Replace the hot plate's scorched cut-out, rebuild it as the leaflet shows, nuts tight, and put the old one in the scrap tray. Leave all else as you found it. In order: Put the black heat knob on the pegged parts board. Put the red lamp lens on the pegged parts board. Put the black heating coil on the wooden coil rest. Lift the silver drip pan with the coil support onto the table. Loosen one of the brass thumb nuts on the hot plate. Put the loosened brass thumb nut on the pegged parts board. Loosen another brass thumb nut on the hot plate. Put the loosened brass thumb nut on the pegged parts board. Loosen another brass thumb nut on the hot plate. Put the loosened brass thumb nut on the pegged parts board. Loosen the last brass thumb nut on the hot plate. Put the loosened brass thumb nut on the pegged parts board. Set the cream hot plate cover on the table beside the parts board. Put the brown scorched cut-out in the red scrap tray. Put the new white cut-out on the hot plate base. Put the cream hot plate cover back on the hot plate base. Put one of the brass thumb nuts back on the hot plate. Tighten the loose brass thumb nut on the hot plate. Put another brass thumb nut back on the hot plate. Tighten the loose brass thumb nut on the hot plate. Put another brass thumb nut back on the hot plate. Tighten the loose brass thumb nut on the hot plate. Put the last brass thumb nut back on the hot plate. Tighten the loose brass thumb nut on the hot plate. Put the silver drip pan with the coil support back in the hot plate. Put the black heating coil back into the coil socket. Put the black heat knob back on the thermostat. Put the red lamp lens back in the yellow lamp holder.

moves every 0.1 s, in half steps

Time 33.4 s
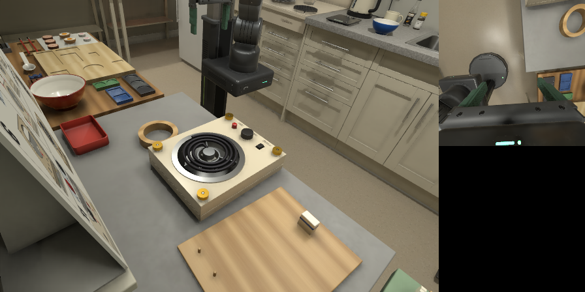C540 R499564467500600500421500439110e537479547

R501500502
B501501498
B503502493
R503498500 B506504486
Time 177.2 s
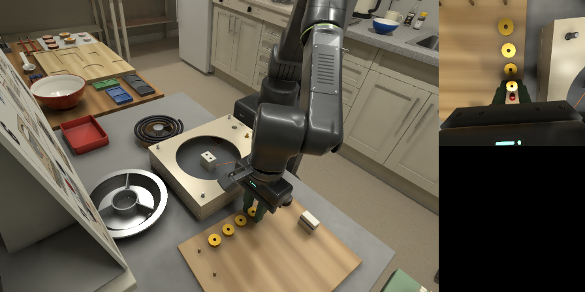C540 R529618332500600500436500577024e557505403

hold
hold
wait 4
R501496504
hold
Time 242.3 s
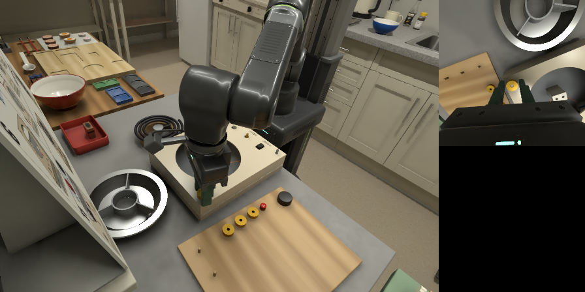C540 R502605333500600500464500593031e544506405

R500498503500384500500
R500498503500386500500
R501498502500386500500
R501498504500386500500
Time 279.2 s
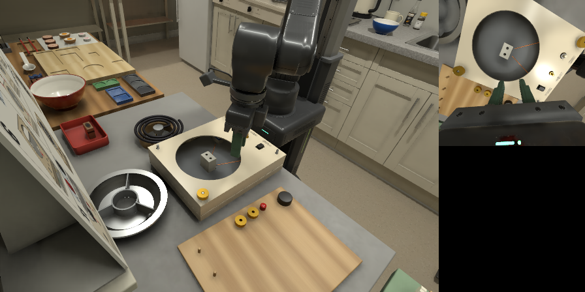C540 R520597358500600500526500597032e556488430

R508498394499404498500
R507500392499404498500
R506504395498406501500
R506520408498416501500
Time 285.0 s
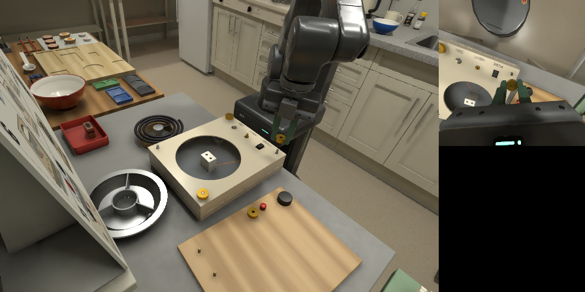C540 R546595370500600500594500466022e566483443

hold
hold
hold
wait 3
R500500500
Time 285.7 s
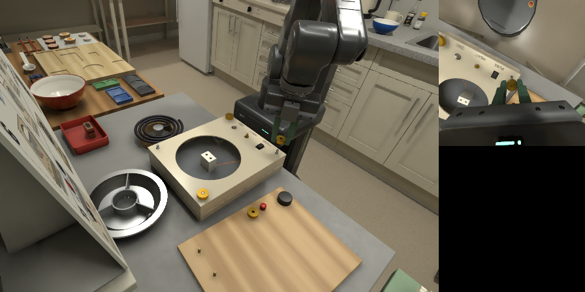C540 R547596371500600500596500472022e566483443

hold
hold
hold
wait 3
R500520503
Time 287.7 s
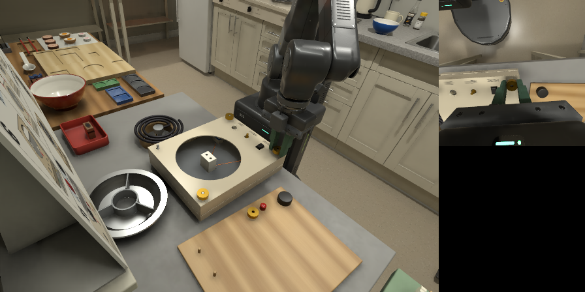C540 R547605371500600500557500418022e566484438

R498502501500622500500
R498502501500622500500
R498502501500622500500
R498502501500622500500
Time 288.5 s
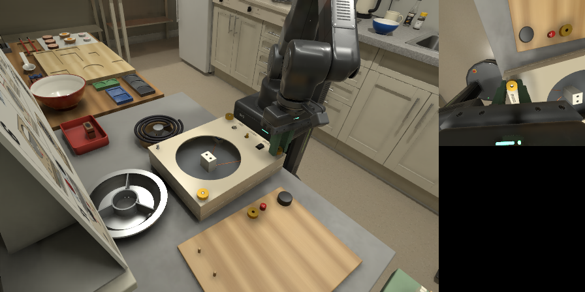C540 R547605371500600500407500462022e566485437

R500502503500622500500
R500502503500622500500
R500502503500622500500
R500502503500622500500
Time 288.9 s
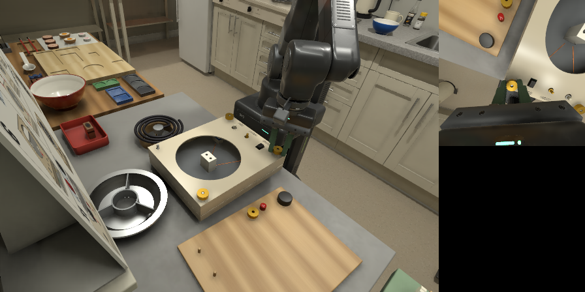C540 R547605371500600500413500549022e566485437

R500502503500622500500
R500500503499622498500
R500500503499622498500
R501500502500622500500
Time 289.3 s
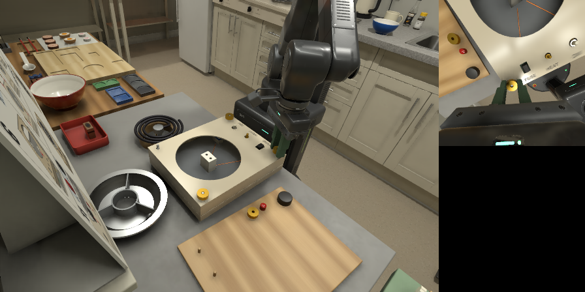C540 R547605371500600500474500596022e566485437

R501500502499620498500
R501500502499620498500
R501500502500620500500
R501500502500620500500
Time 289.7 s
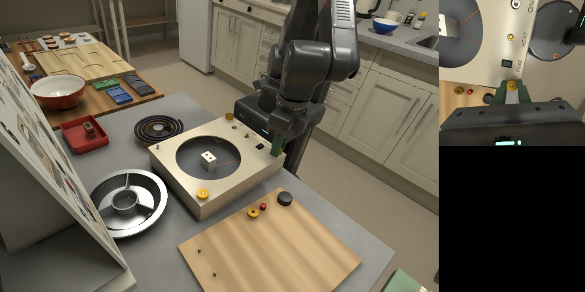C540 R547605371500600500567500574022e566485437

R500500500500620500500
R500500500500612500515
R500500500500572500509
hold
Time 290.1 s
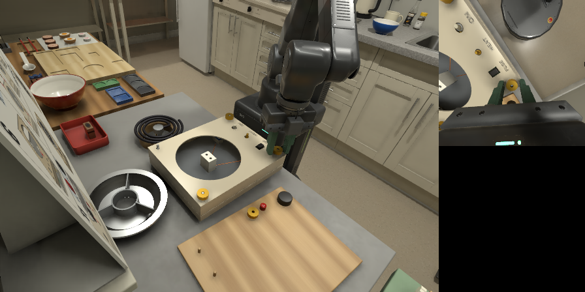C540 R547605371500600500598500518037e566485437

R500500503500504500500
R500500503
hold
R500498500500492500500
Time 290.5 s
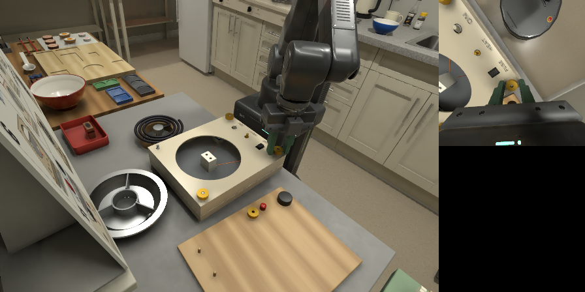C540 R547605371500600500598500518031e566485437

R498498501500452500500
R500500503500410500500
R500500503499390498500
R501498502499384498500
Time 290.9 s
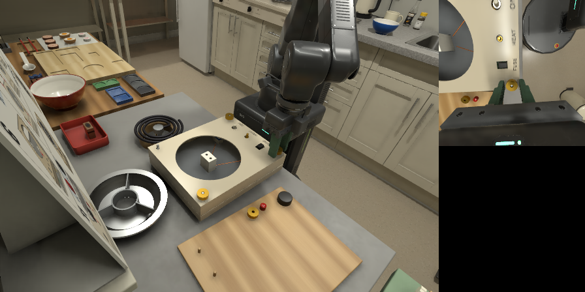C540 R547605371500600500567500574031e566485437

R498498501500384500500
R498500501498386501500
R500500503500386500500
R500498503500384500500
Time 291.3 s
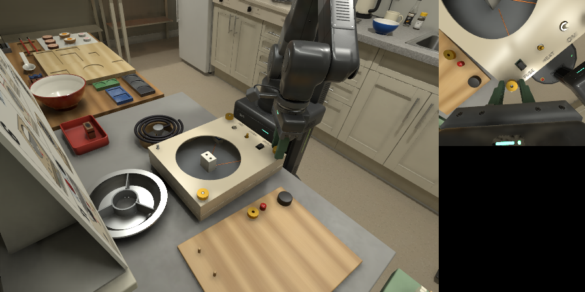C540 R547605371500600500487500599031e566485437

R500498500500384500500
R501498502500386500500
R500500503500386500500
R500500503500386500500
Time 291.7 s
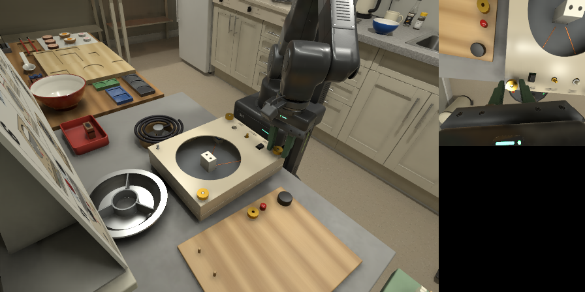C540 R547605371500600500417500555031e566485437

R498500501500386500500
R500498500500384500500
R500498503500384500500
R500498503500386500500
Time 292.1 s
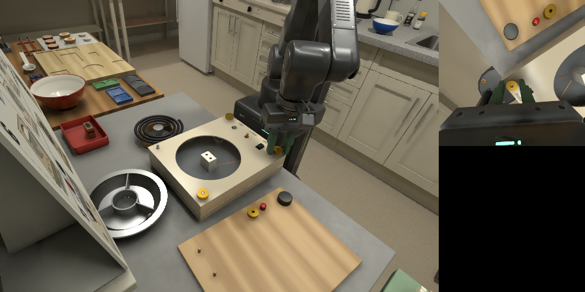C540 R547605371500600500404500473031e566485437

R500500503500386500500
R500500500500384500500
R500500500498384501500
R500498503498386501500
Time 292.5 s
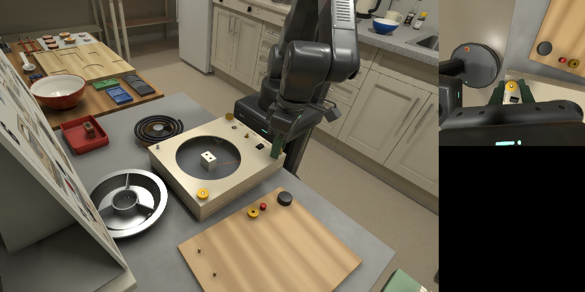C540 R547605371500600500457500410031e566485437

R500498503500386500500
R500498503500394500469
R498500501500432500500
hold
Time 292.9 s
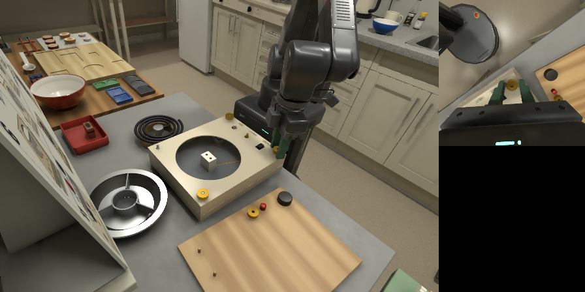C540 R547605371500600500518500402029e566485437

hold
hold
hold
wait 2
R501498502500546500500
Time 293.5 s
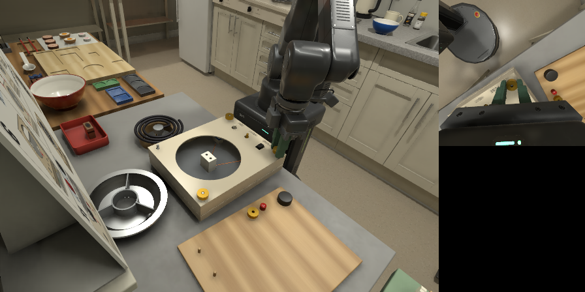C540 R547605371500600500514500401022e566485437

R501498502500594500500
R501498502500614500500
R501498502500616500500
R500498500500614500500
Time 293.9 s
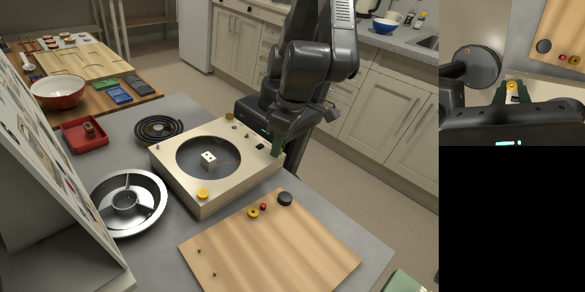C540 R547605371500600500436500424022e566485437

R500498500500614500500
R500498500500616500500
R500498500500616500500
R500498500500614500500
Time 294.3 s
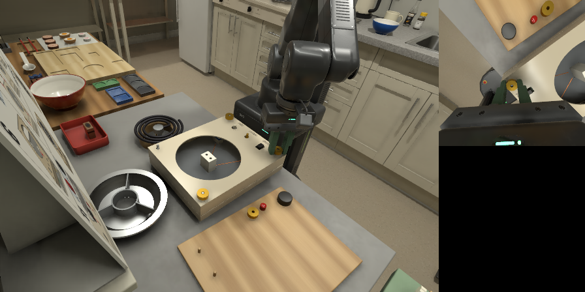C540 R547605371500600500400500499022e566485437

R500498500500614500500
R500498500500616500500
R500498500500616500500
R500498500500614500500
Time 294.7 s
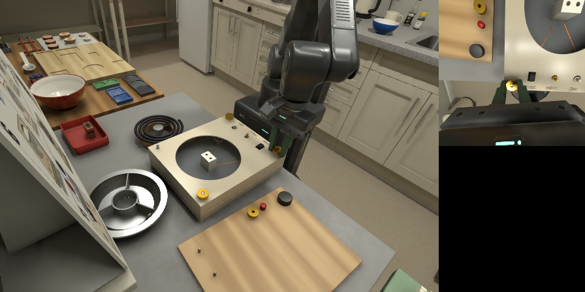C540 R547605371500600500426500567022e566485437

R498498501500614500500
R498498501500616500500
R498498501500616500500
R498498501500614500500
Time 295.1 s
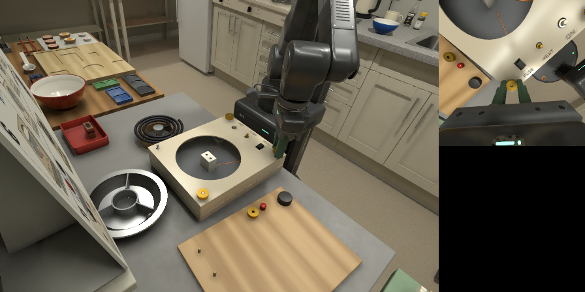C540 R547605371500600500502500600022e566485437

R498498501500614500500
R498498501500614500500
R498498501500616500500
R498498501500616500500
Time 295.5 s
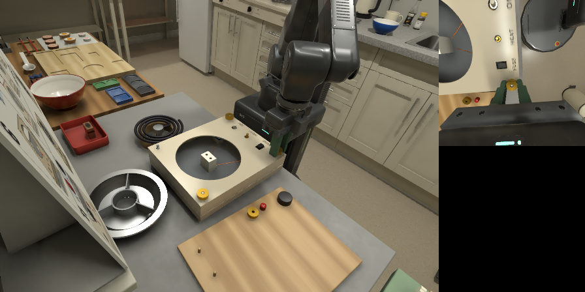C540 R547605371500600500583500555022e566485437

R500498503500608500515
R500498503500568500509
hold
hold
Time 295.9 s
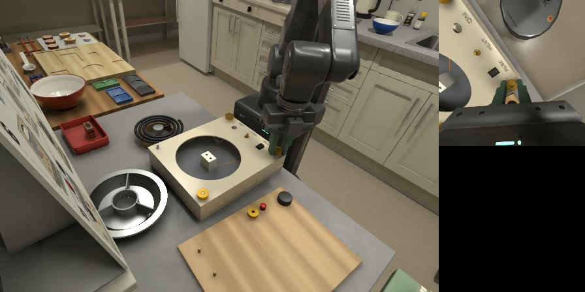C540 R547605371500600500598500518022e566485437

hold
hold
hold
hold
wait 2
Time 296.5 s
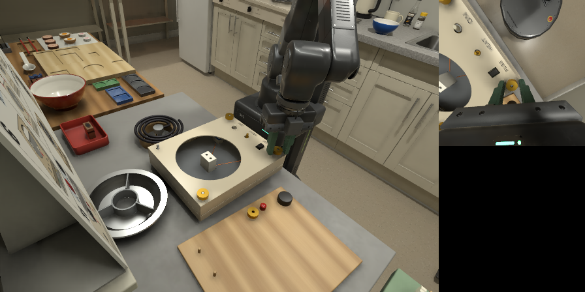C540 R547605371500600500598500518031e566485437

R500498500500492500500
R500498500500454500500
R500500503500410500500
R500500503500390500500
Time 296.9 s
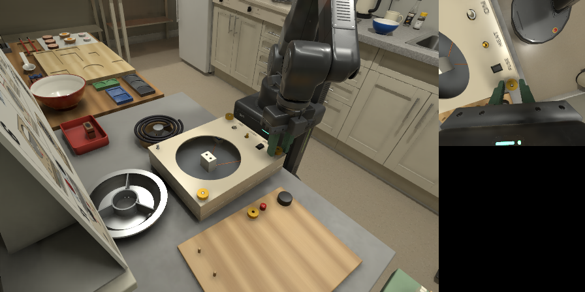C540 R547605371500600500587500550031e566485437

R498498501500386500500
R498498501500384500500
R500500503500384500500
R501500502500386500500
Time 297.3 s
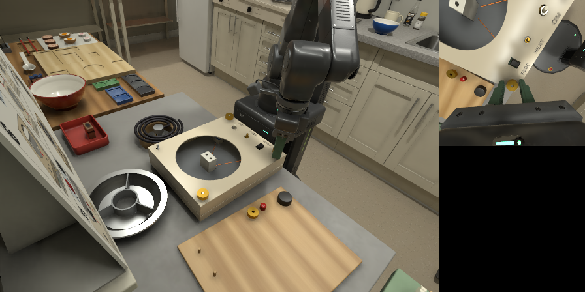C540 R547605371500600500519500598031e566485437

R501498502500386500500
R500498503500384500500
R500500503500384500500
R498500501500386500500
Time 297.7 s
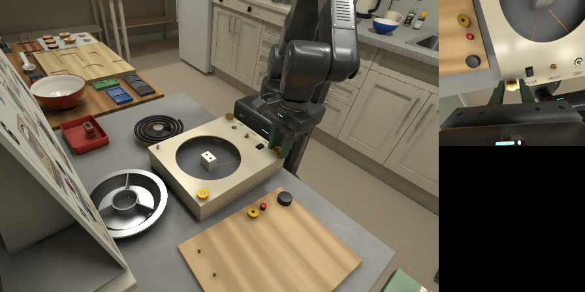C540 R547605371500600500438500579031e566485437

R498500501500386500500
R498498501500386500500
R501498502500386500500
R501498502500384500500
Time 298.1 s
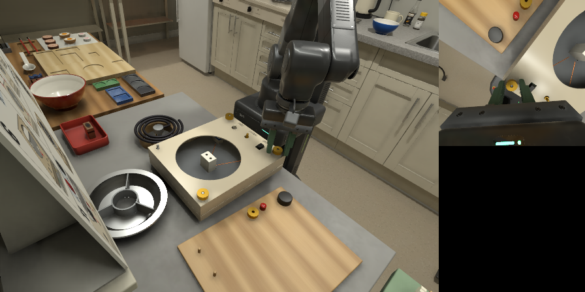C540 R547605371500600500400500506031e566485437

R500500503500384500500
R498500501500386500500
R498500501500386500500
R500498503498384501500
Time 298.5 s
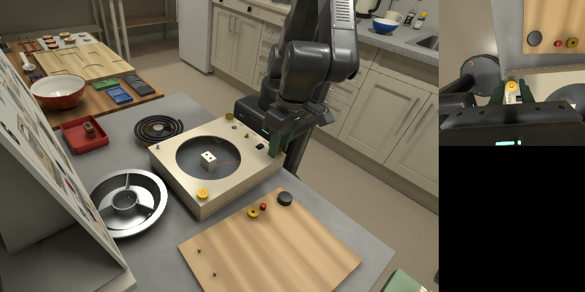C540 R547605371500600500431500428031e566485437

R500498503498384501500
R501498502500386500500
R500500500500394500469
R498500501500432500500
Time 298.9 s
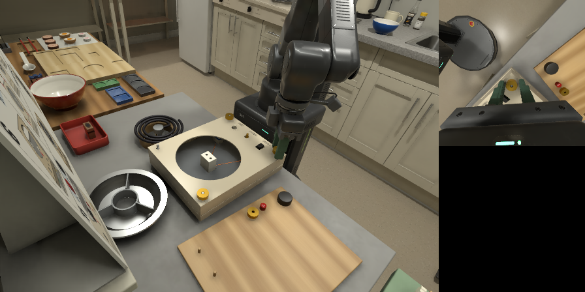C540 R547605371500600500507500400031e566485437

hold
hold
hold
hold
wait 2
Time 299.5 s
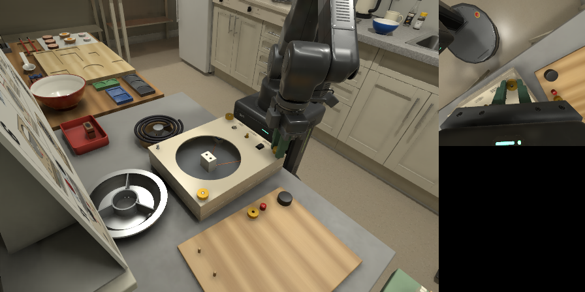C540 R547605371500600500518500402022e566485437

R501498502500548500500
R501498502500594500500
R501498502500612500500
R501498502500614500500
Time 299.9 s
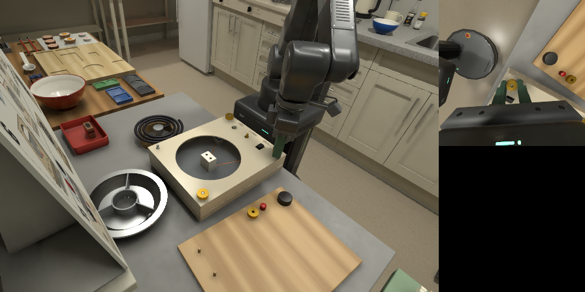C540 R547605371500600500463500407022e566485437

R500498500500616500500
R500498500500616500500
R500498500500614500500
R500498500500614500500
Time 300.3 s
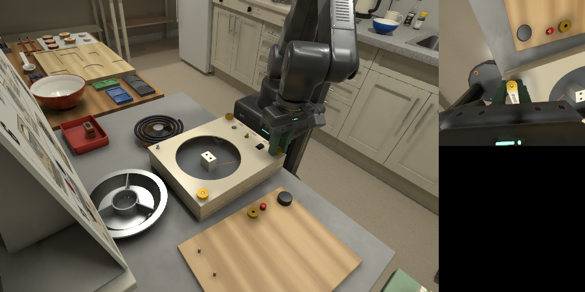C540 R547605371500600500406500467022e566485437

R500498500500616500500
R500498500500616500500
R500498500500614500500
R500498500500614500500
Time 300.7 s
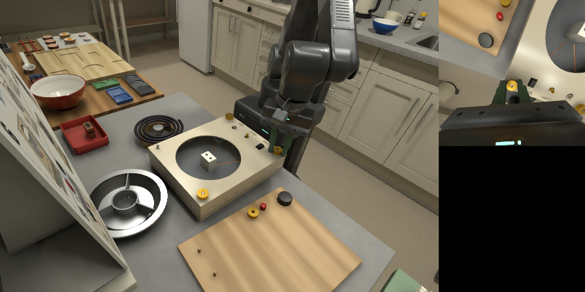C540 R547605371500600500408500540022e566485437

R500498500500616500500
R498498501500616500500
R498498501500614500500
R498498501500614500500
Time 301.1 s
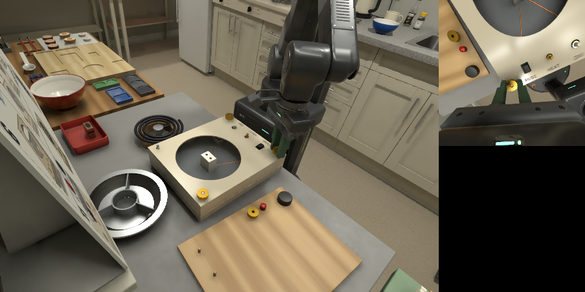C540 R547605371500600500481500598022e566485437

R498498501500614500500
R498498501500616500500
R498498501500616500500
R498498501500614500500
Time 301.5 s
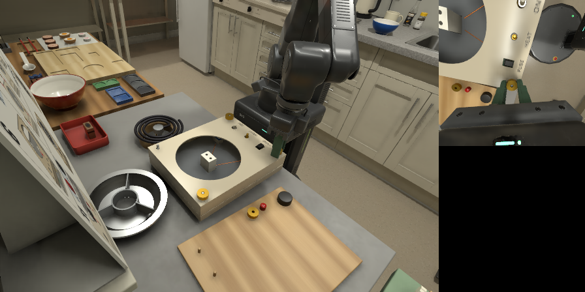C540 R547605371500600500553500585022e566485437

R498498501500614500500
R498498501500608500514
R500498503500568500509
R500498503500524500500
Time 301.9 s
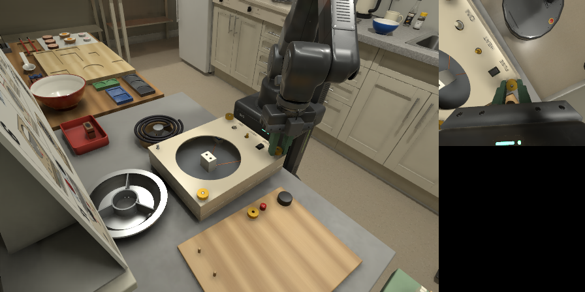C540 R547605371500600500598500522022e566485437

hold
hold
hold
R500498500500492500500
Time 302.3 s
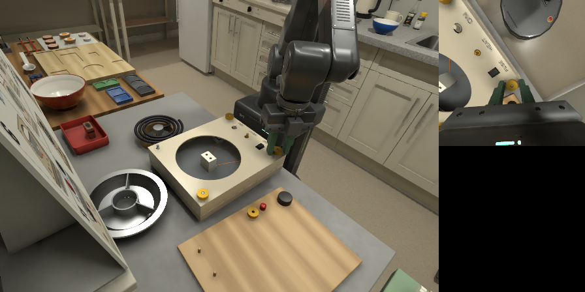C540 R547605371500600500598500518031e566485437

R500498500500454500500
R500500503500410500500
R500500503500388500500
R500498503500386500500
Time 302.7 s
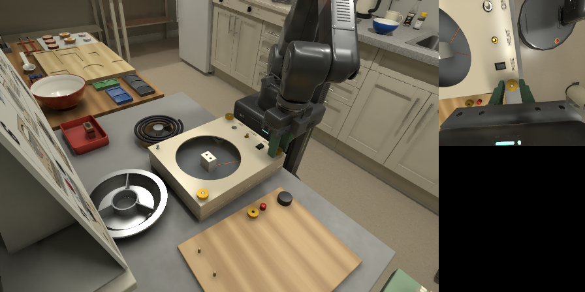C540 R547605371500600500574500567031e566485437

R500498503500386500500
R500500503500384500500
R500500500500384500500
R500500500500386500500
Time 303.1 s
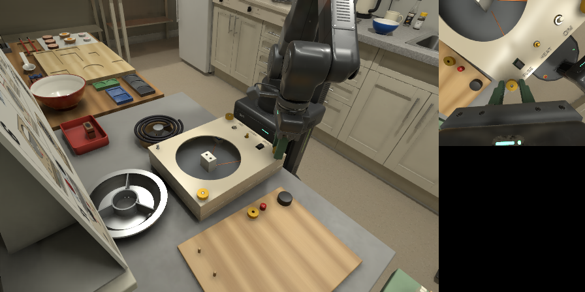C540 R547605371500600500508500600031e566485437

R500498503500386500500
R500498503500386500500
R500500503500386500500
R498500501500384500500
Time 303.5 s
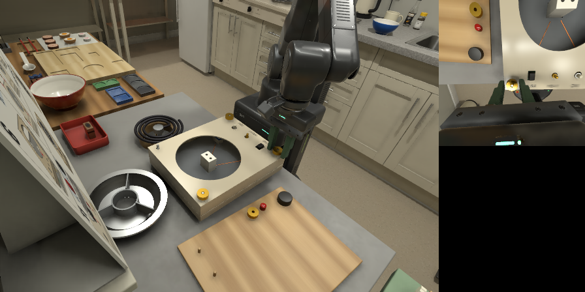C540 R547605371500600500423500564031e566485437

R498500501500384500500
R501498502500386500500
R501498502500386500500
R498498501500384500500
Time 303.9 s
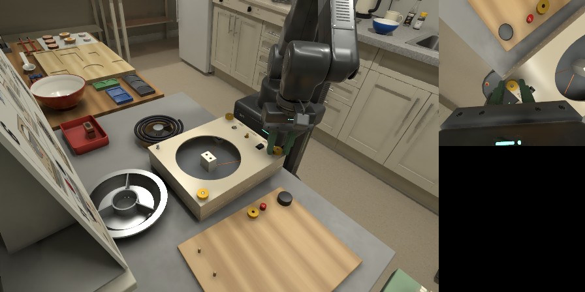C540 R547605371500600500400500495031e566485437

R498500501500384500500
R500500503500386500500
R500500503498386501500
R500498503498386501500
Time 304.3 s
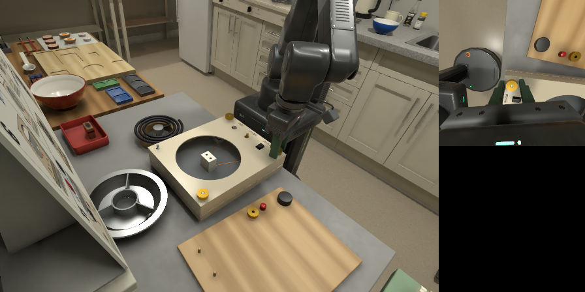C540 R547605371500600500448500415031e566485437

R501498502500386500500
R500500500500392500469
R498500501500432500500
R500498503500476500500
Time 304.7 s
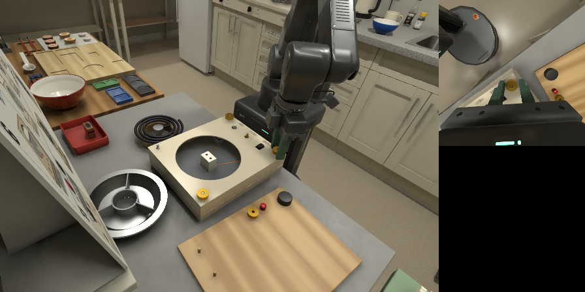C540 R547605371500600500516500401031e566485437

hold
hold
hold
R500498500498508501500
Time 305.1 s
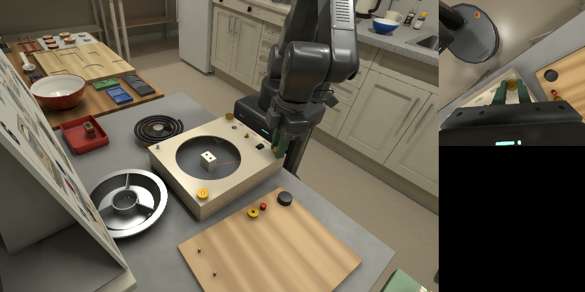C540 R547605371500600500518500402022e566485437

R500498500498546501500
R500498500500588500500
R500498500500608500500
R500498500500612500500
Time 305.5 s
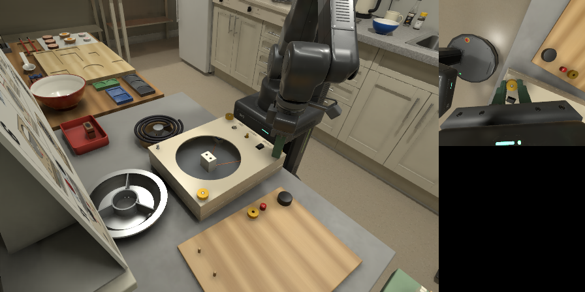C540 R547605371500600500455500411022e566485437

R500498500500614500500
R500498500500614500500
R500498500500612500500
R500498500500612500500
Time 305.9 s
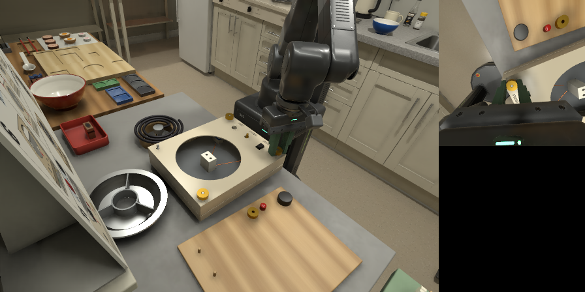C540 R547605371500600500404500473022e566485437

R500498500500614500500
R500498500500614500500
R500498500500614500500
R500498500500612500500
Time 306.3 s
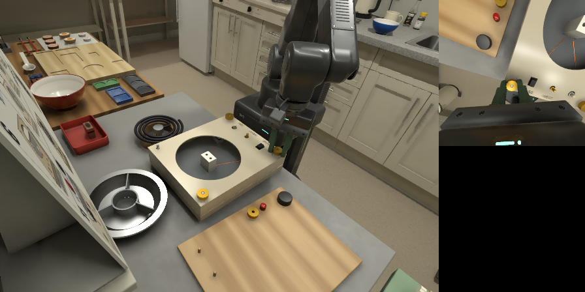C540 R547605371500600500416500554022e566485437

R498498501500612500500
R498498501500614500500
R498498501500614500500
R498498501500612500500
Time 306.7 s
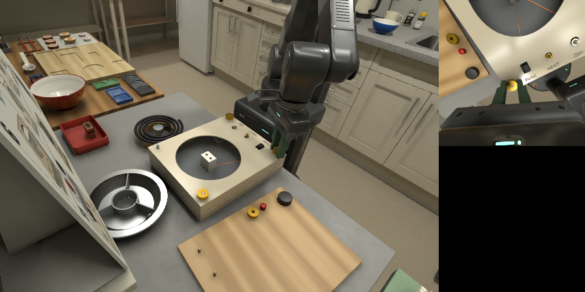C540 R547605371500600500484500599022e566485437

R498498501500612500500
R498498501500612500500
R498498501500612500500
R498498501500612500500
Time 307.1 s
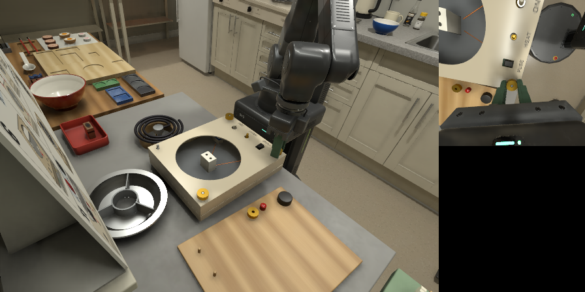C540 R547605371500600500562500578022e566485437

R498498501500614500500
R498498501500606500500
R498498501500568500500
R500498500500528500500
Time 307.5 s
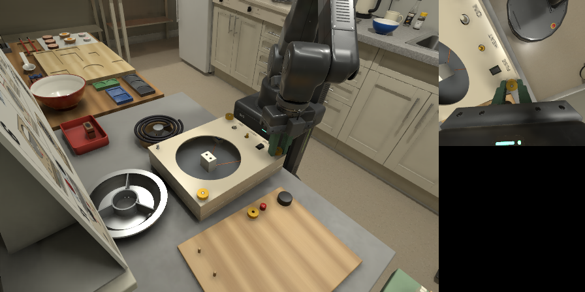C540 R547605371500600500595500530023e566485437

hold
hold
R498498501500504500515
R498498501500504500509
hold
